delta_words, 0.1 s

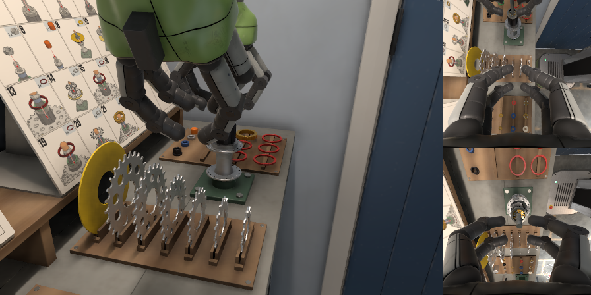R 2 164 508, 0 100 0, 97 0 -25, 33, tips 18 -25 131, 18 24 131, -18 24 130, -18 -24 131. L -23 110 320, 13 85 52, 97 0 -24, 12, tips 18 14 147, 18 -14 146, -18 -14 146, -18 14 146. Base. Camera 300, 1 41 91, 100 -2 0

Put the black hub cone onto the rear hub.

R left 5 up 16 away 15 cw 7 close 4t500504500i500497500m500497500r500503500 L right 0t500500500i500500500m500500500r500500500 B500500500
